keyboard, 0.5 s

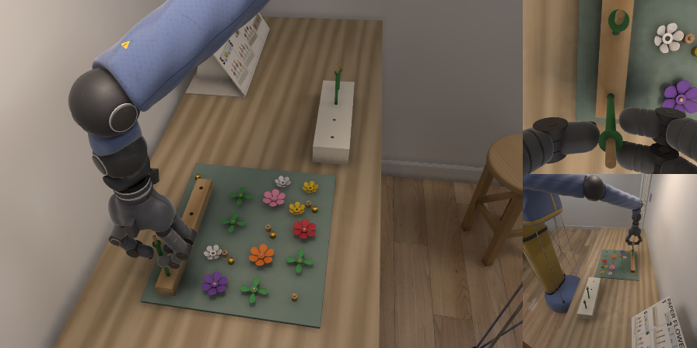R -235 704 491, -1 100 -1, 99 0 -17, 13, tips 0 -20 159, 15 16 160, -15 16 160. Base. Camera 817, -4 71 70, 100 6 0

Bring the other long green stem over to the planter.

> f2 s1 x13 thumb 0 6 -1 index 0 -7 0 middle 0 -7 0
